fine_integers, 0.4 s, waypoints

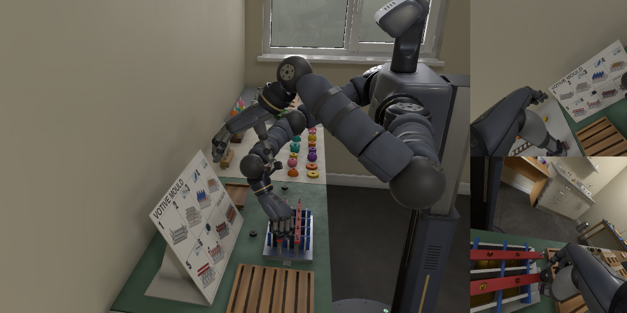R 368 206 91, -1 0 -100, -82 57 0, 18, tips 15 23 125, 15 70 125, 6 43 74, -10 40 66, -21 39 60. L 449 400 426, 0 0 -100, -100 0 0, 96, tips 15 12 123, 21 -106 124, 4 -106 125, -13 -107 122, -28 -104 102. Base. Camera 319 1250 813, 16 -90 -41, -98 -17 -1
36835,20641,9054,14506,-27801,-13,1838,1507,2340,12477,1507,7042,12541,601,4315,7441,-989,4010,6606,-2136,3929,5956,44934,39998,42635,22206,-22210,20,9600,1511,1200,12309,2107,-10565,12423,399,-10619,12530,-1252,-10689,12154,-2812,-10438,10221,0,0,0

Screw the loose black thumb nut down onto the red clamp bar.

36919,20605,9044,14475,-27837,15,0,1571,3199,12348,1572,6270,12405,596,4322,7354,-990,4011,6510,-2151,3952,5911,44956,39978,42632,22209,-22208,12,9600,1511,1200,12309,2107,-10565,12424,399,-10619,12530,-1252,-10689,12154,-2812,-10438,10221,4,0,-3
